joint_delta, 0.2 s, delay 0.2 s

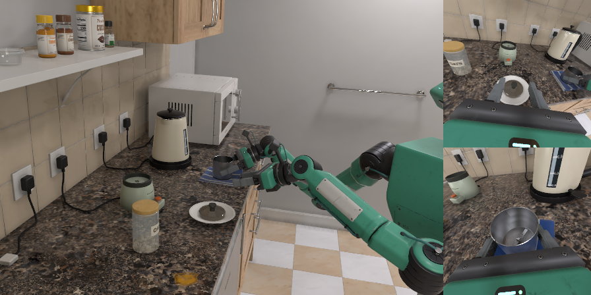R joints -17 42 56 121 -137 71 10, 432 -697 37, 80 -40 -45, -45 -89 1, 79. L joints 83 -8 -71 80 -132 46 32, 600 -348 157, 44 -82 -37, -88 -47 1, 52. Torso joints 515. Camera 1306 570 649, -53 -78 -32, -83 55 5

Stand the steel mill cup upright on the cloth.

R499500497500499504501531 L500501501502500501501500
